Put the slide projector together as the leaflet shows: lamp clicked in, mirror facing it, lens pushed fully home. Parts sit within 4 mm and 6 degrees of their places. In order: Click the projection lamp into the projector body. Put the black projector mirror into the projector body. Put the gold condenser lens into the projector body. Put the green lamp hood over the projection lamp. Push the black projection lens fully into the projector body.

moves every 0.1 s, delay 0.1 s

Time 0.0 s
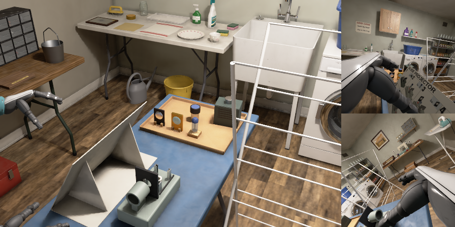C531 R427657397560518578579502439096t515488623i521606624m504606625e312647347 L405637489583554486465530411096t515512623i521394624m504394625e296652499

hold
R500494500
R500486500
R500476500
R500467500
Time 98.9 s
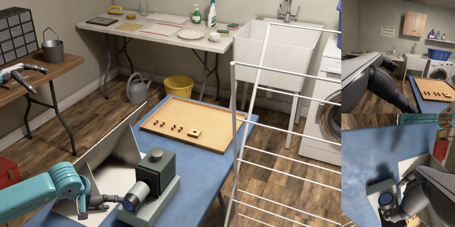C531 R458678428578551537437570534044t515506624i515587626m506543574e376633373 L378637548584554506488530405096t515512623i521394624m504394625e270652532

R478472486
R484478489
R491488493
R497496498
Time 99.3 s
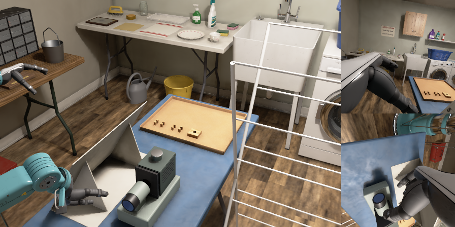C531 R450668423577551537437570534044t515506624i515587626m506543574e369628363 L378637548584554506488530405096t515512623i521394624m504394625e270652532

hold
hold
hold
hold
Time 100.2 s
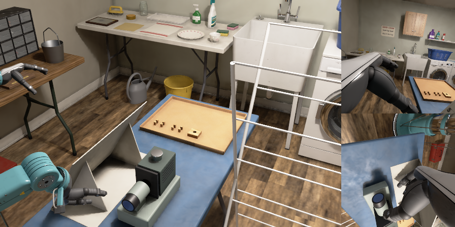C531 R449667423577551537437570534044t515506624i515587626m506543574e369628362 L378637548584554506488530405096t515512623i521394624m504394625e270652532

done
